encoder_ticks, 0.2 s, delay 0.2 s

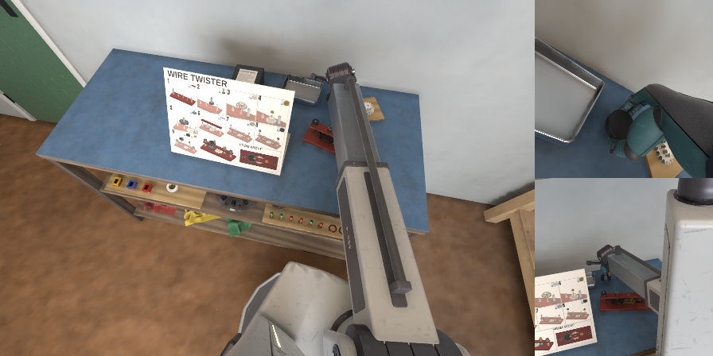R joints -32 81 283 -21 -48 35, 800 421 876, 0 -1 -100, 99 10 0, 47, tips 15 15 122, 24 77 123, 6 77 123, -8 29 65, -17 31 56. Torso joints 703. Base. Head 34 63. Camera 7 208 1663, 37 26 -89, 57 -82 0
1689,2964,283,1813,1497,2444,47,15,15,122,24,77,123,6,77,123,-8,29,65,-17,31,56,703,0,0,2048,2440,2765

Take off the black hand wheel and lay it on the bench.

1692,2947,307,1807,1518,2451,31,16,32,119,23,70,123,6,67,121,-8,29,63,-16,31,58,703,0,0,2048,2440,2765
